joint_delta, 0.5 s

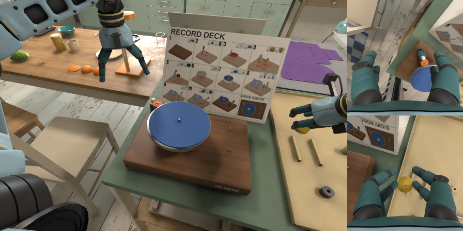R joints 114 43 -115 95 -86 52 -67, 599 -149 120, 44 23 -87, 49 -87 1, 27, tips 18 -22 131, 19 22 131, -19 23 131, -19 -24 131. L joints 128 65 -111 90 -75 104 -21, 469 380 211, 0 0 -100, 71 -71 0, 112, tips 19 66 131, 19 -66 131, -19 -66 131, -19 66 131. Torso joints 649. Base. Camera 126 37 490, 62 31 -72, 45 -89 0

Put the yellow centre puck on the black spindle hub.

R488336587496568516436501t500500500i500500500m500489497r500511497 L501500500500500500500500i500500500m500500500 B500500500
